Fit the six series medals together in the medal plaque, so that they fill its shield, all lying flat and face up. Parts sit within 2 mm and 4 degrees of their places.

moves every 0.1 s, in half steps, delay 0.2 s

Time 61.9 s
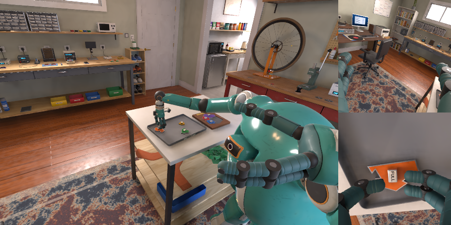C527 R490666517501600501548500412026t500478629i512521630m488521631e563616505 L527539308410507543540476588126t500575645i512426647m488426647e596594240

hold
R500504500
hold
hold
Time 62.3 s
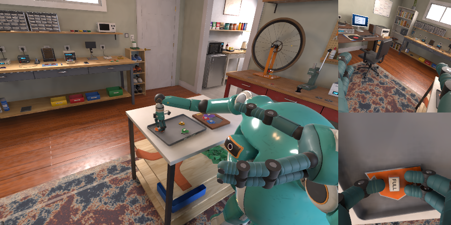C527 R490671518501600500548500412026t500478629i512521630m488521631e563618504 L527539308410507543540476588126t500575645i512426647m488426647e596594240

Rt500504500i500496500m500495500
Rt500505500i500495500
Ri500495500m500495499
Rt500503500i500495500m500495499
Rt500502500i500495500m500495500
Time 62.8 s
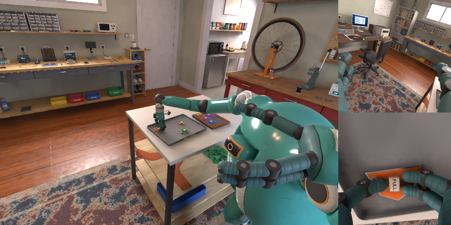C527 R490671518501600501548500412019t500482629i512518630m488517631e563618504 L527539308410507543540476588126t500575645i512426647m488426647e596594240

Rt500503500i500495500m500495500
Rt500498500i500495500m500501500
Rt500502498i500498498m500498498
Rt500510493i500493495m500492495
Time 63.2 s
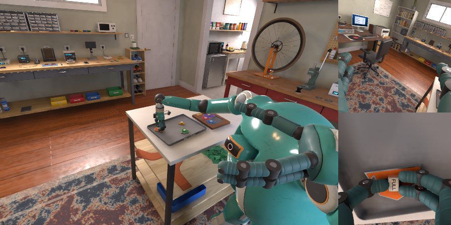C527 R490671518501600501548500412012t500484630i512513631m488513631e563618504 L527539308410507543540476588126t500575645i512426647m488426647e596594240

Rt500518489i500488492m500486492
Rt500518489i500487492m500486492
Rt500518489i500485492m500485492
Rm500484492
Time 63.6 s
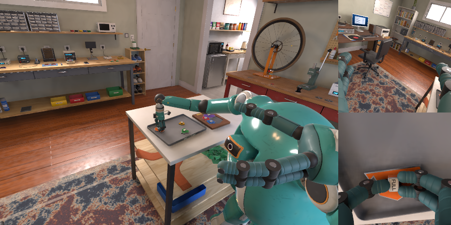C527 R490671518501600501548500412010t500485628i512512630m488512629e563618504 L527539309410507543540476588126t500575645i512426647m488426647e596594240

Ri500484491m500484491
hold
R502498501
R500484500
R504468502
R524452510
R552446521500498500500
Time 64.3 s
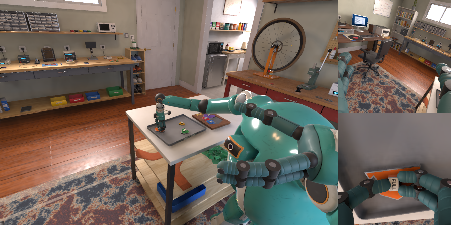C527 R490670518501600501548500412009t500486629i512512630m488512630e564617505 L527539309410507543540476588126t500575645i512426647m488426647e596594240

R575460529e577468545
R592480534
R599490537
R598490536498498499500
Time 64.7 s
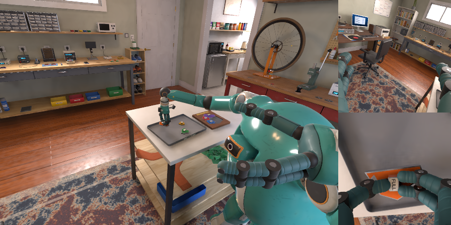C527 R501660522500600501549501413009t500486629i512512630m488512630e574612512 L527539308410507543540476588126t500575645i512426647m488426647e596594240

R597490538e593484517
R599492539e592490508
R599494537500498500500e592488503
R599494539e590488498
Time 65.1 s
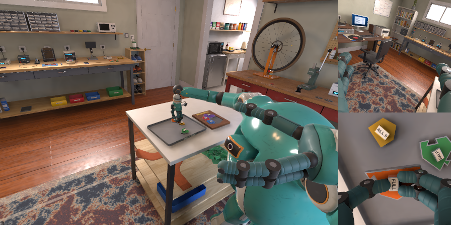C527 R525658531500600500550500413009t500486629i512512630m488512630e601607518 L527539308410507543540476588126t500575645i512426647m488426647e596594240

R599498537e584496491
R599498537e577500487
R599500537499498497500
R599502539
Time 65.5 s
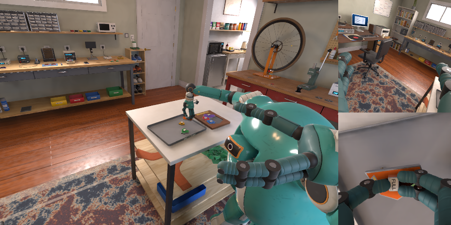C527 R544657538500600500551500414009t500486629i512512630m488512630e616606517 L527539309410507543540476588126t500575645i512426647m488426647e596594240

R599504539
R599506537500498500500
R599508537
R598508536
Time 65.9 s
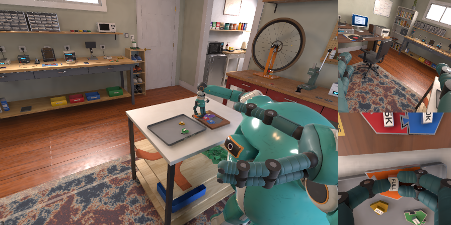C527 R569657548500600500552499414009t500486629i512512630m488512630e636605512 L527539309410507543540476588126t500575645i512426647m488426647e596594240

R598510536501498498500e548498472
R598510536e544500473
R596510535
R588510532
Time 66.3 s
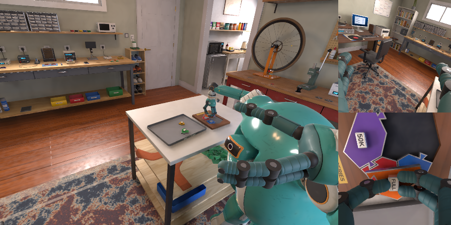C527 R588659555500600500553499415009t500486629i512512630m488512630e645604507 L527539309410507543540476588126t500575645i512426647m488426647e596594240

R562516523
R534518512
R513512505
hold
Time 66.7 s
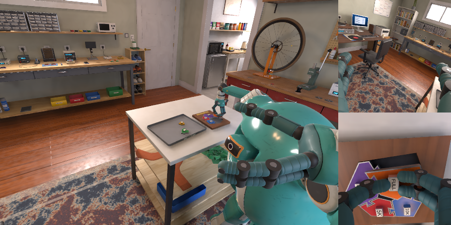C527 R607663563500600499553499415009t500486629i512512630m488512630e652603503 L528539308410507543540476588126t500575645i512426647m488426647e596594240

hold
hold
R499504497502498501500
R497508497504498502500
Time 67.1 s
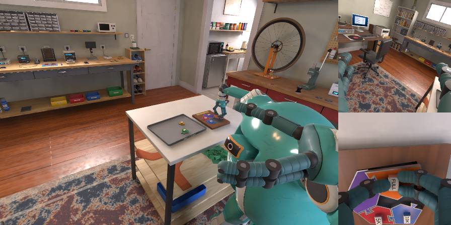C527 R608664563501600500553499415009t500486629i512512630m488512630e652604503 L527539309410507543540476588126t500575645i512426647m488426647e596594240

R497510497
R498510499
R500510500
R500508500
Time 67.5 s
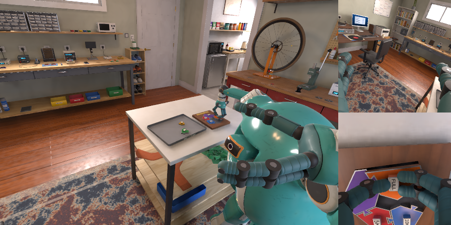C527 R607666562500600501554501416009t500486629i512512630m488512630e652605502 L527539308410507543540476588126t500575645i512426647m488426647e596594240

R502506501
R502504501
R502504501
R500502500
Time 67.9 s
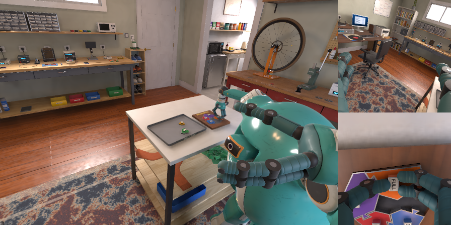C527 R608668563500600501554501416009t500486629i512512630m488512630e652605502 L527539309410507543540476588126t500575645i512426647m488426647e596594240

hold
hold
Rt500509495i500492496m500491496
R500498500t500500499i500499500m500499500
R500496500t500498500i500501500m500501500
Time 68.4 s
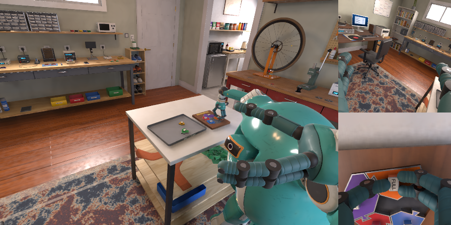C527 R608668563500600501554501416009t500486629i512512631m488512630e652606502 L527539309410507543540476588126t500575645i512426647m488426647e596594240

Rt500497500i500503500m500503500
R500498500t500497500i500504500m500504500
R500498500t500493500i500508500m500508500
Rt500495500
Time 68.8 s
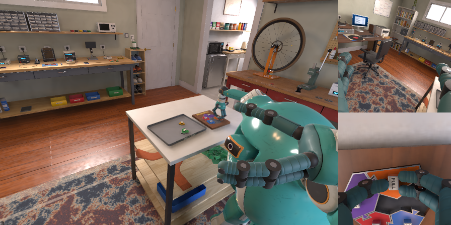C527 R608668563500600501554501416014t500483629i512514631m488513631e652605502 L527539308410507543540476588126t500575645i512426647m488426647e596594240

hold
hold
hold
R500484500
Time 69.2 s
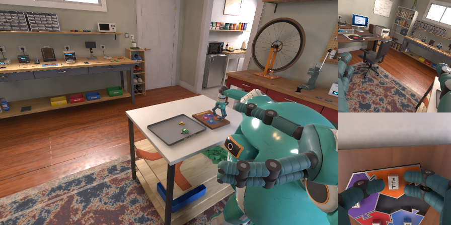C527 R608667563500600501554501416026t500478629i512520631m488520631e652605502 L527539308410507543540476588126t500575645i512426647m488426647e596594240

R496466498500496500500
R480452496500474500500
R459450494500450500500e489476515
R443466491501430498500e478482521
